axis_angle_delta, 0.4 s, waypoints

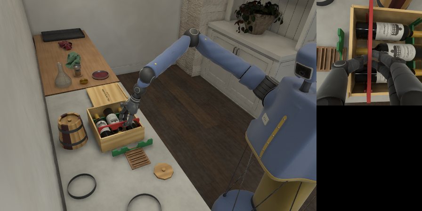R 934 -285 136, 39 8 -92, 33 -94 6, 3, tips 0 -13 176, 15 12 178, -15 13 177. Base. Camera 887 858 1101, -12 -80 -59, -99 11 5

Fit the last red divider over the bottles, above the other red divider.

position: 0.2 -0.1 -3.2; rotation: 0.86 0.33 0.38 4.3; gripper: 0.0; thumb: 0.0 2.1 -1.0; index: 0.0 -1.8 -0.8; middle: 0.0 -1.9 -0.9
base: 0.0 0.0 0.0
